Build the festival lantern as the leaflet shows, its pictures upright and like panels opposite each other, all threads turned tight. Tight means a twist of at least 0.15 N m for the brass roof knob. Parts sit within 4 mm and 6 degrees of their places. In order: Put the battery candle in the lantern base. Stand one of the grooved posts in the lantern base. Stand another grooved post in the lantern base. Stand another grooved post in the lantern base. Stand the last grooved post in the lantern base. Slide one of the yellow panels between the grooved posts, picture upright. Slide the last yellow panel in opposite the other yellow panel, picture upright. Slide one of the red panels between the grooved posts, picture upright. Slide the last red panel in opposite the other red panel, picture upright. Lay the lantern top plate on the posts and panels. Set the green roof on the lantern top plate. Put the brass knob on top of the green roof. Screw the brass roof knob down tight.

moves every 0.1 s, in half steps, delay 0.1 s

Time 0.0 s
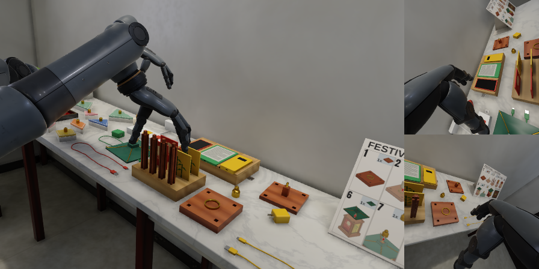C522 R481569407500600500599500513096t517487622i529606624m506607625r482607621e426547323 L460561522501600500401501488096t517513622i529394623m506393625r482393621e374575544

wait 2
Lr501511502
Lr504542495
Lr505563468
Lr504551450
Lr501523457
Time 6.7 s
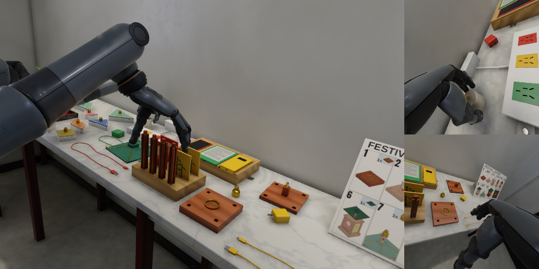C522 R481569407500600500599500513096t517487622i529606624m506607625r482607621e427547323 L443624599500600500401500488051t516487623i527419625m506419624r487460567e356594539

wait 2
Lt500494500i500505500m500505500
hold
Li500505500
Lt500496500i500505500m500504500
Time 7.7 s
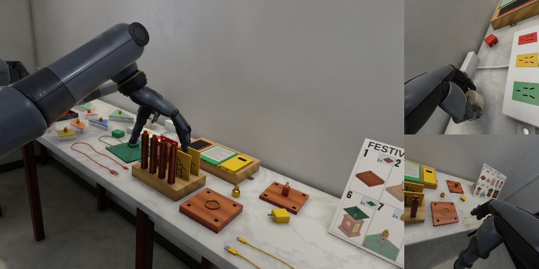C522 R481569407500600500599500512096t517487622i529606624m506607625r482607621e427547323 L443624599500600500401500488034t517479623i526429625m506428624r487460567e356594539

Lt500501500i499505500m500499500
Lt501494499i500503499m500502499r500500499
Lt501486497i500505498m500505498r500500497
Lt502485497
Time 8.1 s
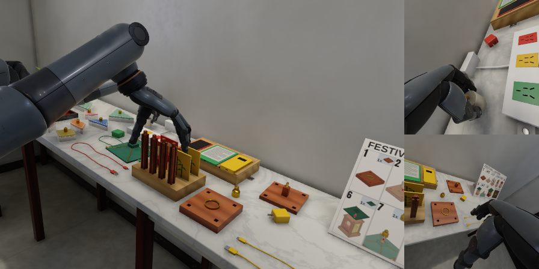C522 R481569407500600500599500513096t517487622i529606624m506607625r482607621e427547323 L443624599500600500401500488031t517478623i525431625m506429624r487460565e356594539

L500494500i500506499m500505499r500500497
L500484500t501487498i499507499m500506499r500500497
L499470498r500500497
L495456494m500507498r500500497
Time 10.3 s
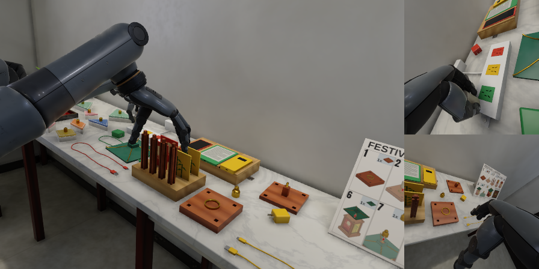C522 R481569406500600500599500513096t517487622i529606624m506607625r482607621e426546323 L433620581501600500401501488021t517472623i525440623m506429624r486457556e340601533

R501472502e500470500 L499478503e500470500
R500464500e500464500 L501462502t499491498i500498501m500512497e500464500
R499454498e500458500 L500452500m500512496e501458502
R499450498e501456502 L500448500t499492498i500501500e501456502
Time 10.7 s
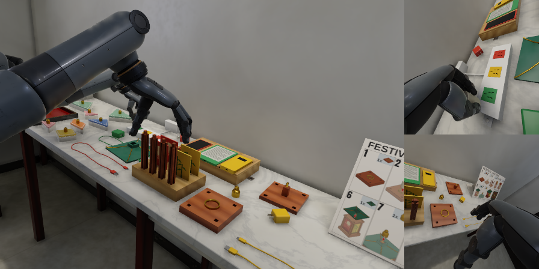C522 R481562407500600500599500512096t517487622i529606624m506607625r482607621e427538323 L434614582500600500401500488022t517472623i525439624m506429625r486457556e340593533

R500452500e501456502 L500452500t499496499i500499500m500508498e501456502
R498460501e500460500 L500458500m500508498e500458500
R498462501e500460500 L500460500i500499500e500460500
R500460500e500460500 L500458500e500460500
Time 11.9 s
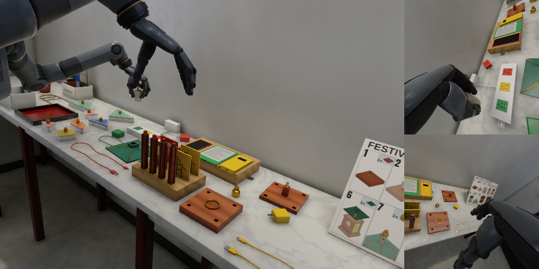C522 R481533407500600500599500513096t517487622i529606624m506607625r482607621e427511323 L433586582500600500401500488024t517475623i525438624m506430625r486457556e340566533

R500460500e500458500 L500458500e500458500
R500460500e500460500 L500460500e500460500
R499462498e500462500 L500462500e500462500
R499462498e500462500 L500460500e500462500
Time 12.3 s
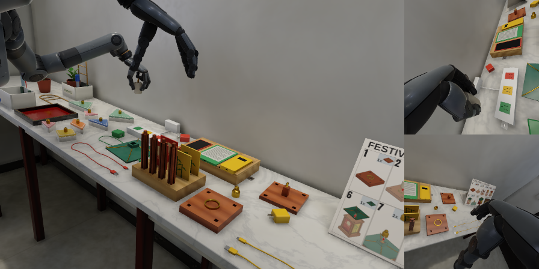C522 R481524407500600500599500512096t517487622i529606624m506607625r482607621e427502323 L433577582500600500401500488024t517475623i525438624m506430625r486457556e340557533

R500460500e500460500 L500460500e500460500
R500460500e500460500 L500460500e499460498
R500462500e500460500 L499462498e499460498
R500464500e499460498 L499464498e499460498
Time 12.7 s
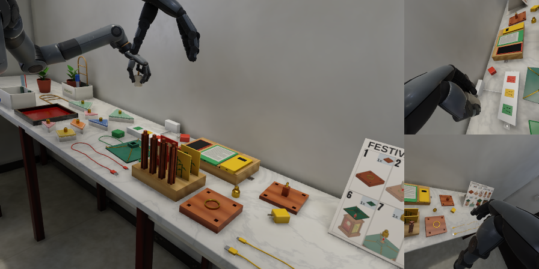C522 R481516407500600500599500512096t517487622i529606624m506607625r482607621e427493323 L434568582500600500401500488024t517475623i525438624m506430625r486457556e340548533

R499472498e499464498 L500472500e498464496
R499482498e499478498 L498482501e499476498
R500492500e500490500 L500490500
hold
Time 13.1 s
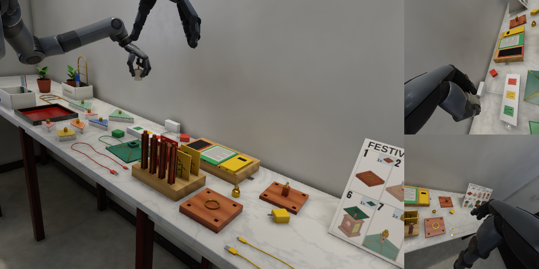C522 R481511406500600500599500513096t517487622i529606624m506607625r482607621e426488323 L433563582500600500401500488024t517475623i525438624m506430625r486457556e340543533

hold
L500498500
hold
hold
B500500495
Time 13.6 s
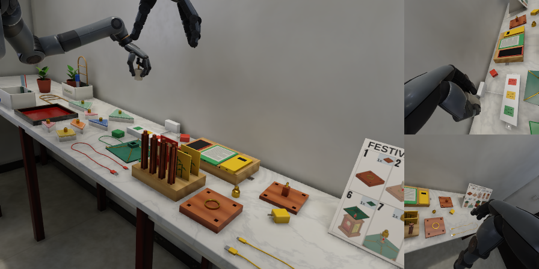C522 R481511407500600500599500513096t517487622i529606624m506607625r482607621e426488323 L434563582500600500401500488024t517475623i525438624m506430625r486457556e340543533

B500500486
B500500473
R500500496 L503498496 B500500460
B500500449
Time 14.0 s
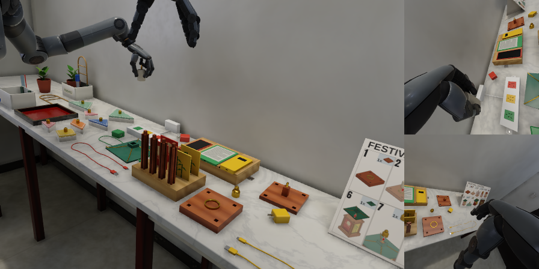C522 R480511400500600500600500507096t517487622i529606624m506607625r482607621e419488317 L442563577500600500400500493024t517475623i525438624m506430625r486457556e348543533

B500500441
R500498496 L501498497 B500500435
L501498497 B500500429
B500500425
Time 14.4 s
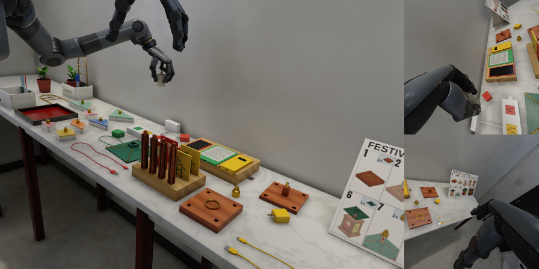C522 R475510373500600500599500489096t517487622i529606623m506607625r482607621e398488303 L470563555500600500401500511024t517475623i525438624m506430625r486457556e370543529

R497500499 B500500423
B500500423
B500500425
B500500428
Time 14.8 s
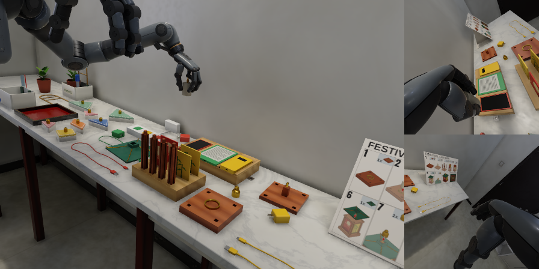C522 R460511344500600500594500466096t517487622i529606623m506607625r482607621e369488293 L498563521500600500406500534024t517475623i525438624m506430625r486457556e395543519

B500500435
B500500442
L499500503 B500500452
B500500462
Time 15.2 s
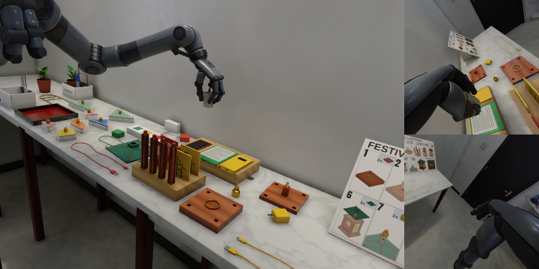C522 R443511322500600500586500449096t517487622i529606623m506607625r482607621e346488290 L514563489500600500414500552024t517475623i525438624m506430625r486457556e412543508

R502500504 L499500503 B500500473
L500500504 B500500485
R502498504 L498500505 B501500495
B506500501
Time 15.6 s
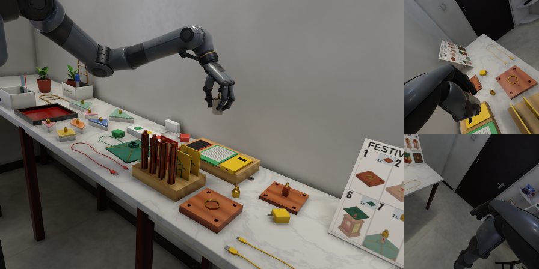C522 R436511315500600500582500443096t517487622i529606624m506607625r482607621e339488290 L519563477500600500418500558024t517475623i525438624m506430625r486457556e417543504

L501500502 B514500501
B523500501
B531500500
B539500500
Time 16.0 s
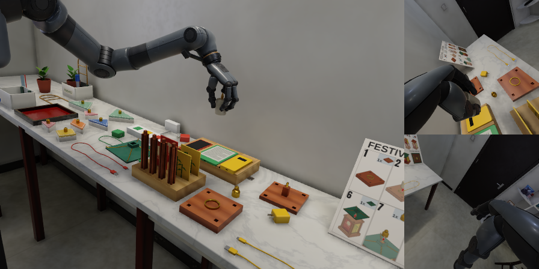C522 R442510312501600500582499443096t517487622i529606624m506607625r482607621e348488284 L524563474500600500418500557024t517475623i525438624m506430625r486457556e424543499

B545500500
B551500500
B556500500
B560500501
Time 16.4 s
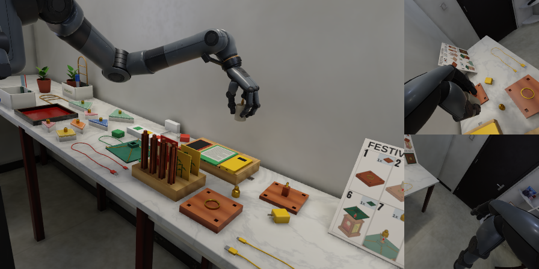C522 R459510300500600500582500443096t517487622i529606623m506607625r482607621e365488272 L541563462500600500418500557024t517475623i525438624m506430625r486457556e442543486

B563500501
B566500501
B567500500
B567500500
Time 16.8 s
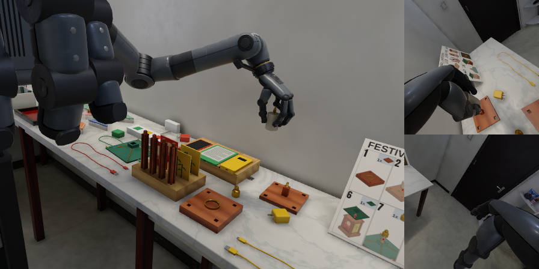C522 R483510283500600500582500443096t517487622i529606624m506607625r482607621e389488255 L565563446500600500418500557024t517475623i525438624m506430625r486457556e465543470

B567500500
B565500501
R500500500 B561500501
B557500500
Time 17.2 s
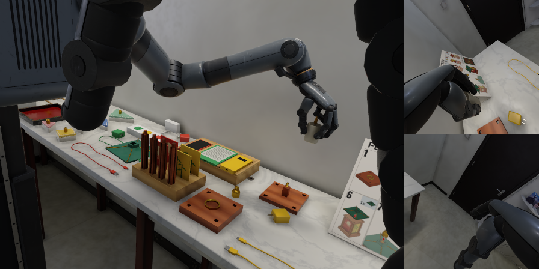C522 R507511267500600500582500443096t517487622i529606624m506607625r482607621e413488239 L589563429500600500418500557024t517475623i525438624m506430625r486457556e489543453

B552500500
B546500500
B539500500
B533500500
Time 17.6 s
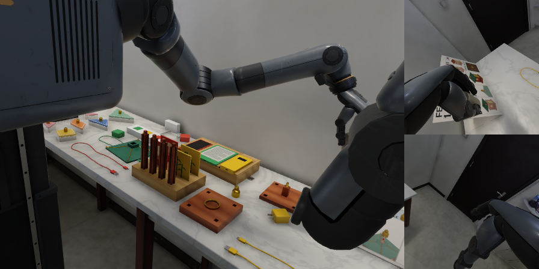C522 R526511254500600500582500443096t517487622i529606623m506607625r482607621e430488227 L607563416500600500418500557024t517475623i525438624m506430625r486457556e506543442

B525500500
B516500500
B508500500
B502500502
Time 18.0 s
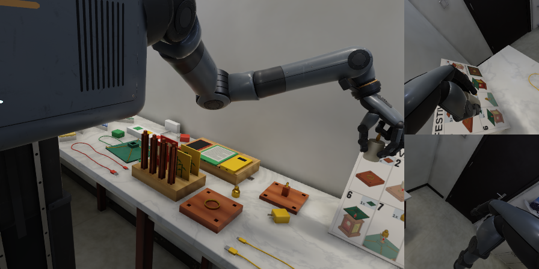C522 R534511248500600500582500443096t517487622i529606623m506607625r482607621e437488222 L615563410500600500418500557024t517475623i525438624m506430625r486457556e512543437

B500500507
B500500514
B500500522
L503502501 B500500528
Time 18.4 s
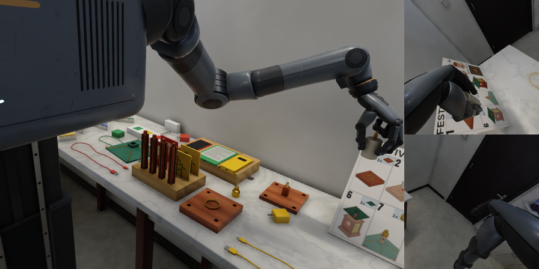C522 R536510251500600500584500445096t517487622i529606623m506607625r482607621e441488223 L613563416500600500417500555024t517475623i525438624m506430625r486457556e509543440

R504500503 B500500534
B500500540
B500500545
L497500504 B500500550
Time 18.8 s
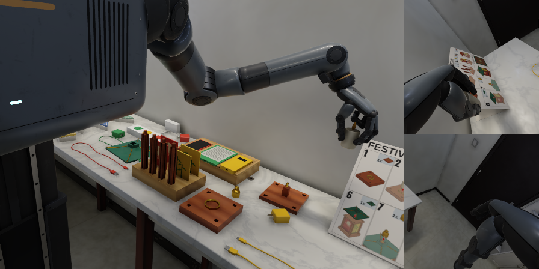C522 R547510263500600500589500455096t517487622i529606623m506607625r482607621e457488224 L605563435500600500411500546024t517475623i525438624m506430625r486457556e498543448

R500500500 B500500556
B500500561
R501500502 B500500565
B500500569
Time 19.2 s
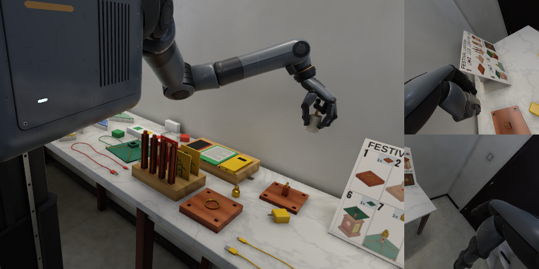C522 R560511283500600500596500471096t517487622i529606623m506607625r482607621e479488230 L588563463500600500404500529024t517475623i525438624m506430625r486457556e480543457

L498498501 B500500573
B500500576
L498498501 B500500579
R500500500 B500500582
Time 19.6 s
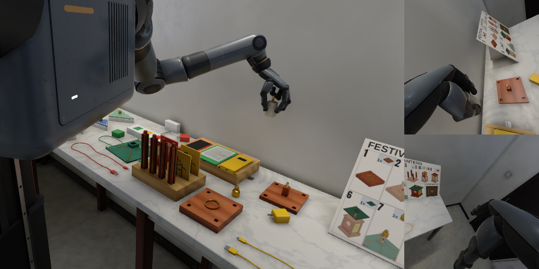C522 R572510312500600500600500493096t517487622i529606623m506607625r482607621e506488243 L559563493500600500400500508024t517475623i525438624m506430625r486457556e454543464

B500500584
B500500584
B500500585
B500500585
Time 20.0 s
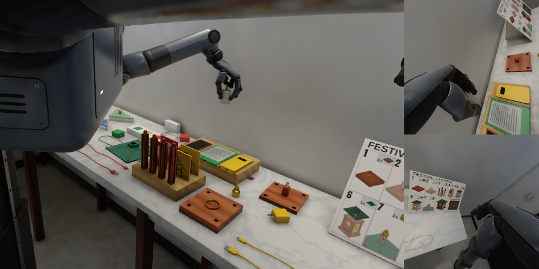C522 R578511348500600500598500518096t517487622i529606623m506607625r482607621e531488264 L519563520500600500402500482024t517475623i525438624m506430625r486457556e425543465

B500500584
B500500584
B500500583
B500500580
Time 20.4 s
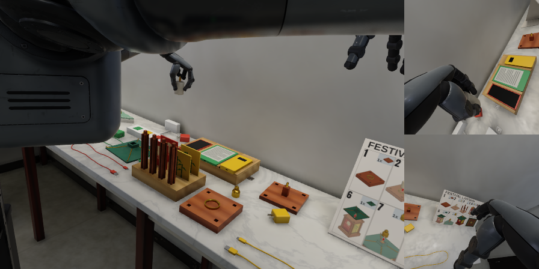C522 R574511384500600500590500543096t517487622i529606623m506607625r482607621e550488291 L474563535500600500409500458024t517475623i525438624m506430625r486457556e397543458

B500500576
B500500573
B500500570
B500500567
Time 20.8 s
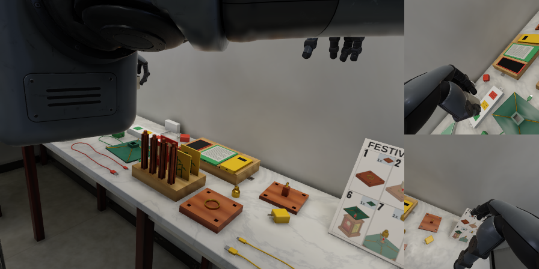C522 R563511415500600500578500562096t517487622i529606623m506607625r482607621e561488318 L431563539500600500421500438024t517475623i525438624m506430625r486457556e374543447

B500500562
B500500556
L502500499 B500500551
B500500545
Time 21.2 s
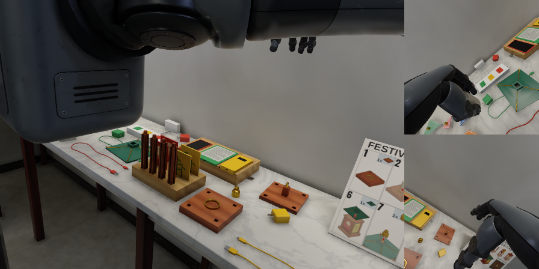C522 R549510437500600500565500576096t517487622i529606623m506607625r482607621e565488340 L396563535500600500434500425024t517475623i525438624m506430625r486457556e358543434

R503500496 B500500540
L502498499 B500500534
B500500528
L502498499 B500500521
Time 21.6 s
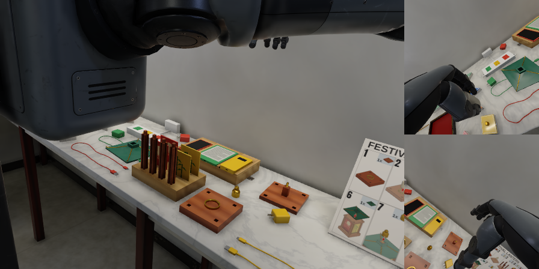C522 R539510449500600500556500583096t517487622i529606623m506607625r482607621e566488354 L375563529500600500443500417024t517475623i525438624m506430625r486457556e350543425

B500500514
R503500496 L504498500 B500500507
hold
hold
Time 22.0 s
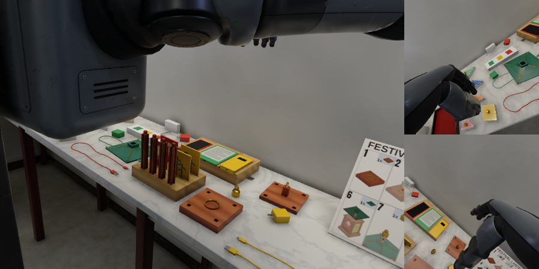C522 R535510453500600500553500585096t517487622i529606623m506607625r482607621e566488357 L369563526500600500447500415024t517475623i525438624m506430625r486457556e348543423

hold
hold
hold
L511496494
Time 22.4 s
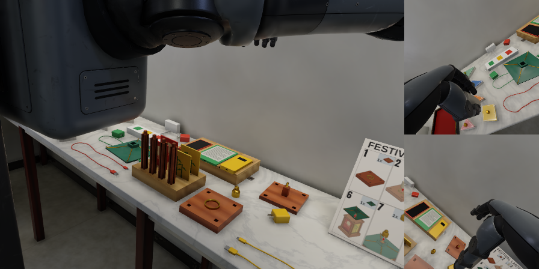C522 R535511452500600500553500585096t517487622i529606623m506607625r482607621e566488357 L369563526500600500447500415024t517475623i525438624m506430625r486457556e348543423

L526492489
L551496478500498500500
L574500468
L588504461500498500500t500493499m500508497
